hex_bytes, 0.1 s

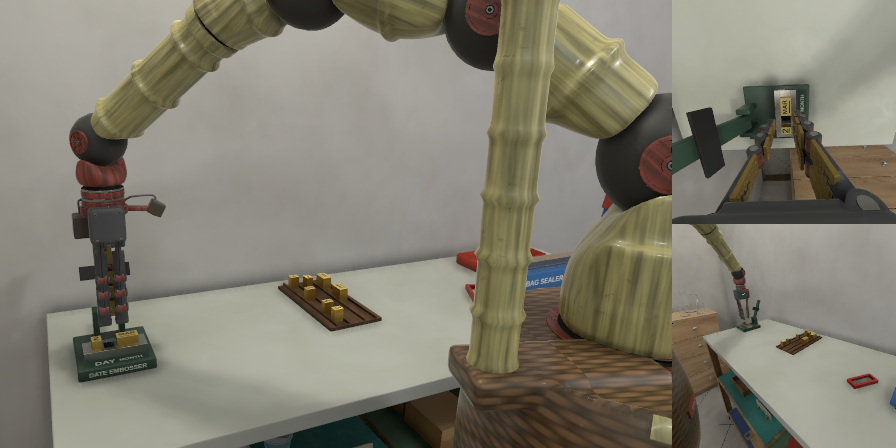R -358 385 872, 0 100 0, 46 0 -89, 28. Camera 1281, 1 25 97, 100 -3 0

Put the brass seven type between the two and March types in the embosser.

9217D07E98027FC7F5C9A
